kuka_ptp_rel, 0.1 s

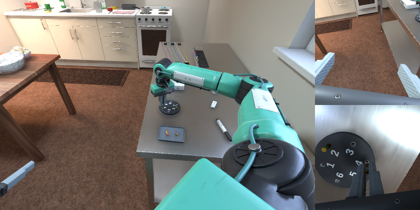R joints 54 70 -56 89 -102 90 -145, 565 -544 52, 0 -1 -100, 33 94 -1, 7. L joints 30 23 -23 133 -132 74 -14, 535 53 233, 57 -72 -38, -82 -50 -29, 110. Torso joints 585. Camera 115 -62 586, 55 -54 -64, -70 -71 0

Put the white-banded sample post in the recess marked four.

R: PTP_REL {A1 -0.13, A2 0.03, A3 -0.02, A4 -0.04, A5 -0.01, A6 -0.16, A7 -0.06}
R: GRIP(4.1)
